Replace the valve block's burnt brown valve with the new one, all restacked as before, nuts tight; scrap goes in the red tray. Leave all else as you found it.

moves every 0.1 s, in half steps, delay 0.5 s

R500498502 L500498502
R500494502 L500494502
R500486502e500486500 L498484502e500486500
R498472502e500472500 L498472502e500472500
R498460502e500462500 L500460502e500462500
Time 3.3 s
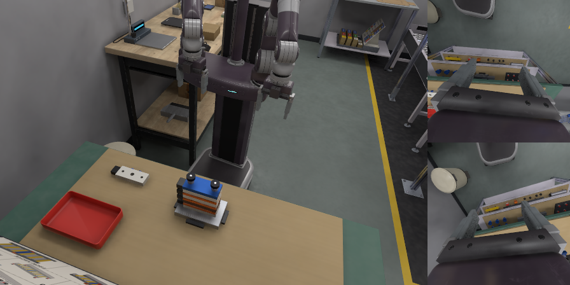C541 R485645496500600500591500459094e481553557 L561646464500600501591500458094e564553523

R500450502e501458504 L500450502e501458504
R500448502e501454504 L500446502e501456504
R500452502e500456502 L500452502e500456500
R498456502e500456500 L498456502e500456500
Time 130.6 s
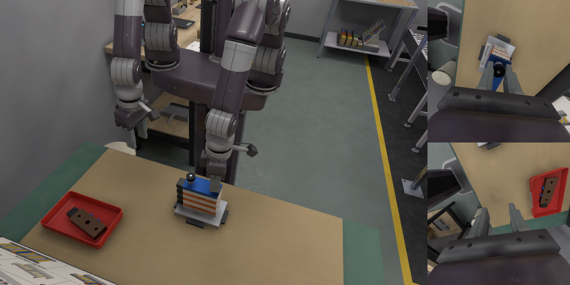C541 R449642410499600500457500410043e453530454 L509658384500600501478501402025e524540417

L498498502498612500500
L500498502498570500500
L500498502498524500500
hold
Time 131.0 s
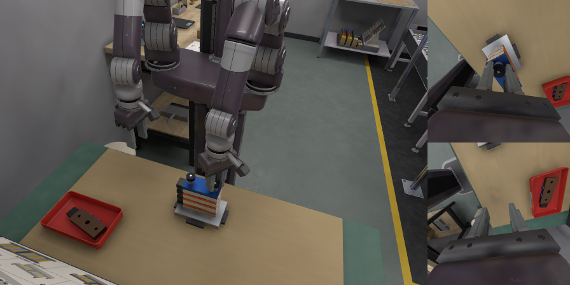C541 R449642410500600500457500410043e453530455 L509658384500600501410501457025e524540417

hold
L500498502498500500513
hold
hold
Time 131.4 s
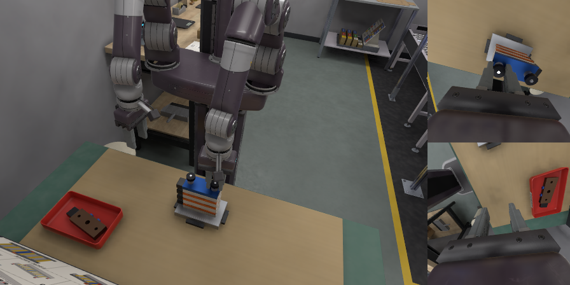C541 R449642410500600500457500410043e453530455 L509658384500600501402500520025e524540417

hold
L500498502500474500500
L500498502500426500500
L500498502500392502500
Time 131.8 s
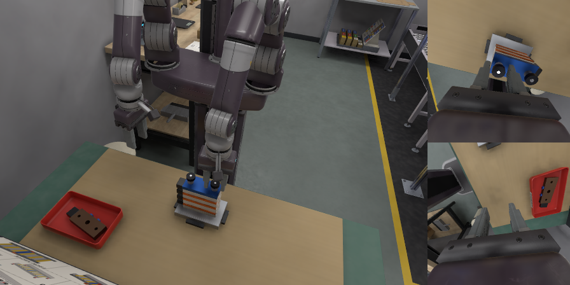C541 R449642410500600500457500410043e453530455 L509658384500600500402500520038e524540417

L500498502500382502500
L500498502500380500500
L500498502500380500500
L500500504500380500500
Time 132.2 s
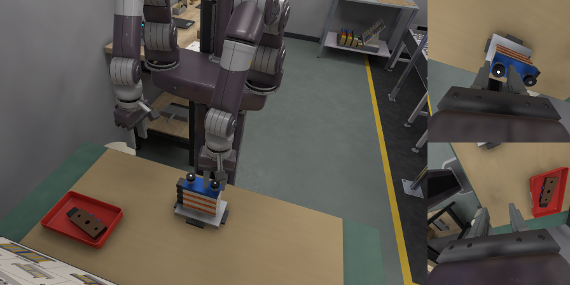C541 R449642410500600500457500410043e453530455 L509657384500600500400500505038e524540417

L500500502500380502500
L500498502500380502500
L502498502500380500500
L502498502500382500500
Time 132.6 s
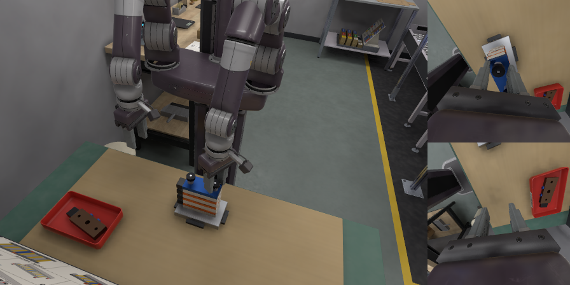C541 R449642410500600500457500410043e453530455 L509657384500600500433500426038e524540417

L500498502500382502500
L500498502500380502500
L500498502500380502500
L500498502500380502500
